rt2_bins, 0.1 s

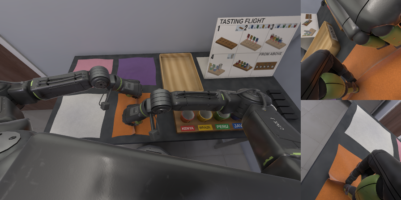R 238 116 28, 0 2 -100, -15 99 2, 0, tips 15 41 122, 16 54 124, 7 45 63, -10 43 56, -22 42 51. L 382 138 29, 26 1 -97, -15 99 -3, 0, tips 15 -42 126, 17 -55 126, 7 -45 62, -10 -43 56, -22 -42 50. Base. Head 10 60. Camera 88 13 539, 49 9 -87, 17 -98 0

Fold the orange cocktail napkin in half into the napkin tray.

0 128 128 134 128 128 128 255 128 128 128 128 128 128 128 128 128 128 128 128 128 128 128 128 129 133 128 128 128 255 128 128 128 128 128 128 128 128 128 128 128 128 128 128 128 128 128 128 128 128
